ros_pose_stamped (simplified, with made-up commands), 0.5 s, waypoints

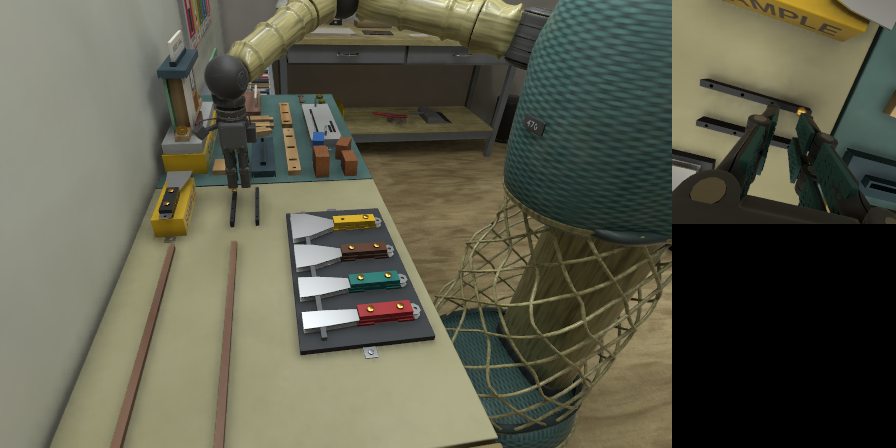R 799 -200 65, 0 0 -100, -7 -100 0, 23. Base. Camera 778 635 523, -21 -78 -59, -97 23 4
pose: {position: {x: 0.7987, y: -0.2002, z: 0.0645}, orientation: {x: -0.999, y: 0.036, z: 0.002, w: 0.002}}
gripper: {position: 0.0226}
base: {forward: 0.0000, left: 0.0000, turn_left: 0.000}

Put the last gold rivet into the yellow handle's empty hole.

pose: {position: {x: 0.8307, y: -0.2201, z: 0.0516}, orientation: {x: -0.999, y: 0.032, z: -0.004, w: -0.003}}
